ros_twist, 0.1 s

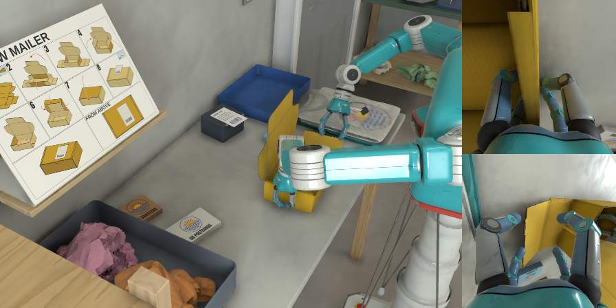R 419 -228 857, 1 52 -85, 60 68 43, 76, tips 0 -45 123, 44 0 123, 0 45 123, -44 0 123. L 455 134 809, 0 0 -100, -69 72 1, 11, tips 0 6 118, 18 0 118, 0 -18 117, -5 0 119. Base. Camera 115 1286 1868, 33 -73 -59, -91 -42 1

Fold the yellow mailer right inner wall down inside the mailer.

right_twist: {linear: {x: -0.001, y: 0.009, z: 0.000}, angular: {x: -0.02, y: -0.22, z: -0.04}}
right_gripper: {position: 0.076}
right_thumb: {thumb_x: 0.000, thumb_y: 0.000, thumb_z: 0.000}
right_index: {index_x: 0.000, index_y: 0.000, index_z: 0.000}
right_middle: {middle_x: 0.000, middle_y: 0.000, middle_z: 0.000}
right_ring: {ring_x: 0.000, ring_y: 0.000, ring_z: 0.000}
left_twist: {linear: {x: 0.000, y: 0.000, z: 0.000}, angular: {x: 0.00, y: 0.00, z: 0.00}}
left_gripper: {position: 0.000}
left_thumb: {thumb_x: 0.000, thumb_y: 0.000, thumb_z: 0.000}
left_index: {index_x: 0.000, index_y: 0.000, index_z: 0.000}
left_middle: {middle_x: 0.000, middle_y: 0.000, middle_z: 0.000}
left_ring: {ring_x: 0.000, ring_y: 0.000, ring_z: 0.000}
cmd_vel: {linear: {x: 0.000, y: 0.000}, angular: {z: 0.00}}
